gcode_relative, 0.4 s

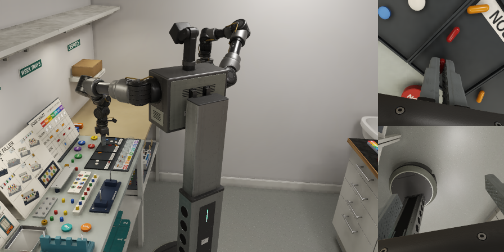R 485 -446 1287, 0 0 -100, 0 -100 0, 110. L 569 250 929, 0 0 -100, -99 11 0, 6. Base. Camera -1284 973 1932, 73 -55 -41, -58 -81 5

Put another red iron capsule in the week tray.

T2 G91 G1 X-66.7 Y-30.7 Z18.9 A0.1 B0.4 C20.9 S3.6
